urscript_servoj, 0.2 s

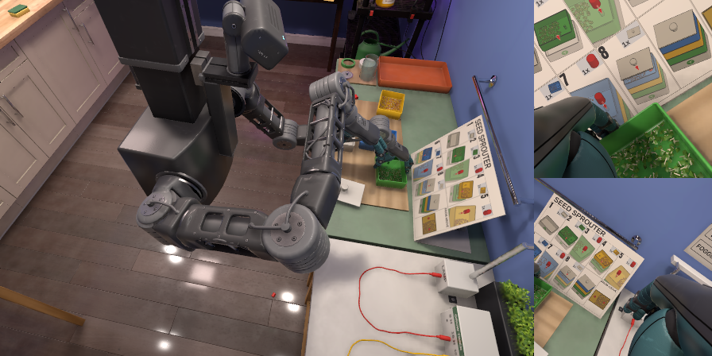R joints 110 12 -83 103 75 -97 89, 453 81 1143, 0 0 -100, 100 0 0, 96, tips 15 -12 123, 21 106 124, 4 106 125, -13 107 122. L joints 26 14 0 85 12 -74 3, 650 332 808, 1 -1 -100, -100 -7 0, 96, tips 16 19 120, 21 -108 123, 4 -102 125, -13 -102 121. Torso joints 461. Base. Camera 353 -506 1775, -16 56 -81, 97 24 -2
servoj([1.9282, 0.2046, -1.4510, 1.7993, 1.3082, -1.6894, 1.5617]) # right
rq_move(0) # right
set_thumb([0.015, -0.012, 0.123]) # right
set_index([0.021, 0.106, 0.124]) # right
set_middle([0.004, 0.106, 0.125]) # right
set_ring([-0.013, 0.107, 0.122]) # right
servoj([0.4488, 0.2430, -0.0001, 1.4855, 0.2087, -1.2868, 0.0527]) # left
rq_move(0) # left
set_thumb([0.016, 0.019, 0.120]) # left
set_index([0.021, -0.108, 0.123]) # left
set_middle([0.004, -0.102, 0.125]) # left
set_ring([-0.013, -0.102, 0.121]) # left
set_torso([0.461])
set_base([0.000, 0.000, 0.0000])

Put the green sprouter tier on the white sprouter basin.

servoj([1.9287, 0.2038, -1.4506, 1.7974, 1.3082, -1.6892, 1.5607]) # right
servoj([0.4662, 0.2490, 0.0013, 1.5174, 0.2096, -1.3318, 0.0581]) # left
rq_move(9) # left
set_thumb([0.015, -0.001, 0.124]) # left
set_index([0.021, -0.093, 0.128]) # left
set_middle([0.004, -0.095, 0.126]) # left
set_ring([-0.013, -0.098, 0.122]) # left
set_base([0.000, 0.000, -0.0001])
